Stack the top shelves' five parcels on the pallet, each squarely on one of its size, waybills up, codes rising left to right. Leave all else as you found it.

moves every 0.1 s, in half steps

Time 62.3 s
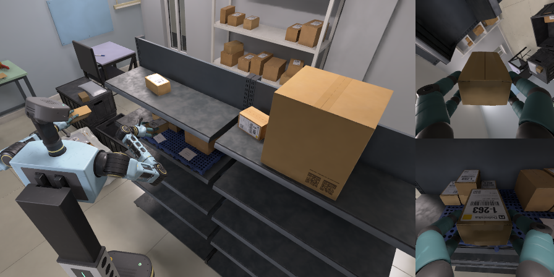C541 R417752566555543571578502438071t518457631i519544631m481544631r481456631e435757474 L288742582531513594433573512072t519544631i519456631m481456631r481544631e226736468

hold
hold
L500498496
hold
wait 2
R504498499
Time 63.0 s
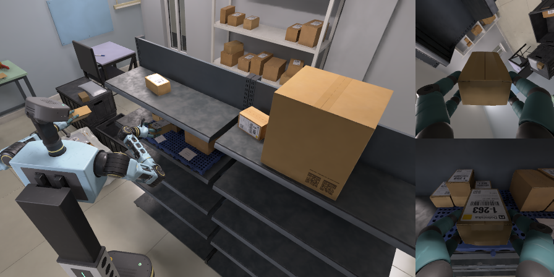C541 R419754567559542569576500435071t518457631i519544631m481544631r481456631e432759474 L288742582531513594430570513072t519544631i519456631m481456631r481544631e226735468

R506498498 L503498497
R507498497 L505498496
R506500498
hold
hold
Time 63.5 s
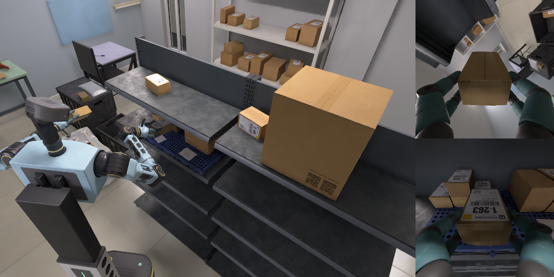C541 R420754567559542569576500435071t518457631i519544631m481544631r481456631e433759473 L289742582531513594430570513072t519544631i519456631m481456631r481544631e226736469

hold
R504498500502500499500
R526498522510500492500
R550498549517500484500
R570502573523500482500
R577508585519500484500e499494513
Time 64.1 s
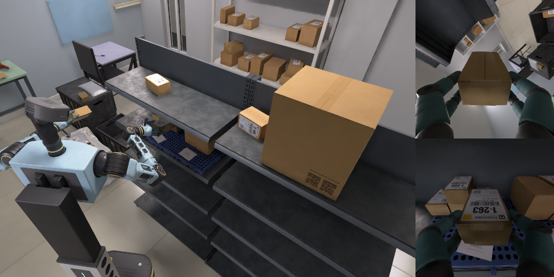C541 R426754574561533572576500435071t518457631i519544631m481544631r481456631e434757474 L289742582531513594430570513072t519544631i519456631m481456631r481544631e226736469

R575514586513500490500
R570516582
R554518569e481490529
R536522552502498499500t500508500i500487500m500488500r500512500e475496523
R519518531t500503500i500496500m500496500r500504500e477502513
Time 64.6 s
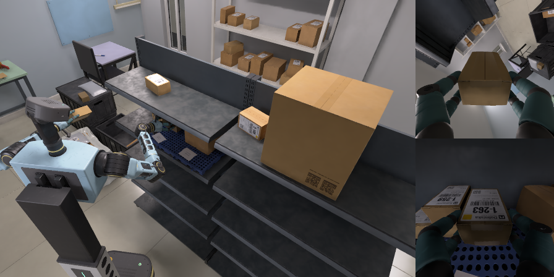C541 R438757589563527573576500435071t518457631i519544631m481544631r481456631e431756479 L289742582531513594430570513072t519544631i519456631m481456631r481544631e226736469

Rt500499500i500501500m500501500r500499500
Rt500497500i500503500m500503500r500497500
Rt500495500i500505500m500505500r500495500
Rt500489500i500510500m500510500r500489500
Rt500491500i500508500m500508500r500491500
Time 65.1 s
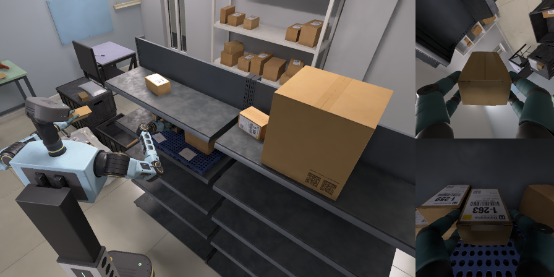C541 R440758592562526574576500435083t518451631i519550631m481550631r481451631e430756480 L289742582531513594430570513072t519544631i519456631m481456631r481544631e226736469

Rt500495500i500505500m500505500r500494500
R500500494
R487500479
R474498463
R463498450
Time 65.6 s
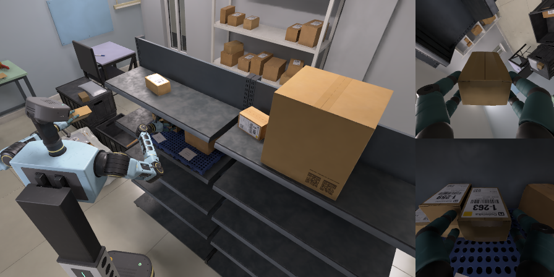C541 R438759590562526574576500436093t518446631i519554631m481554631r481445631e430757478 L289742582531513594430570513072t519544631i519456631m481456631r481544631e226736469

R459496447
R471498460
hold
hold
Rt500506500i500495500m500495500r500505500
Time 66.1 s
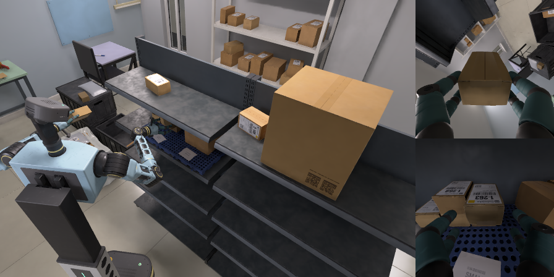C541 R432758583562526574576500436093t518446631i519554631m481554631r481445631e429760474 L289742582531513594430570513072t519544631i519456631m481456631r481544631e226736469

Rt500512500i500489500m500489500r500511500
R501498497t500512500i500489500m500489500
Rt500512500i500489500m500489500r500511500
Rt500512500i500489500m500489500r500511500
Rt500505500i500489500m500489500r500511500
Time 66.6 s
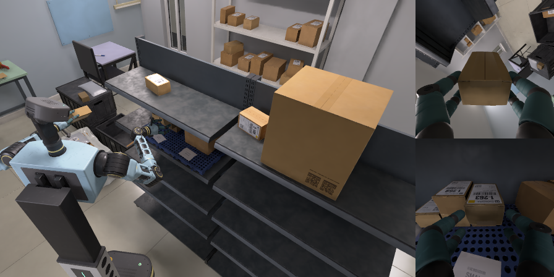C541 R432758583562526574576500435064t518462631i519541631m481541631r481458632e429760474 L289742582531513594430570513072t519544631i519456631m481456631r481544631e226736469

Rt500505500i500495500m500495500r500509500
Rt500503500i500495500m500495500r500504500
Rr500502499
Rt500506499i500491498m500491498r500507498
R504498499t500502499i500497499m500497499r500504499
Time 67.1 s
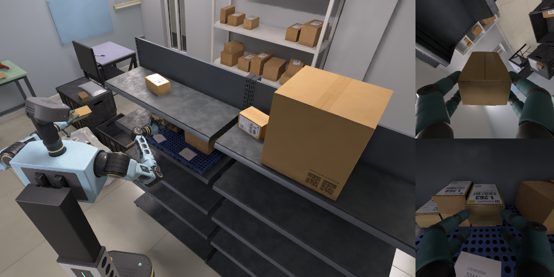C541 R432758584562526574576500435049t518468631i519533631m481533631r481467631e429760474 L289742582531513594430570513072t519544631i519456631m481456631r481544631e226736469

R512498508t500499500i500499500m500499500r500501500
R522498522t500498501
R533498534
R538498541i500501500m500501500
R538498541e505478528
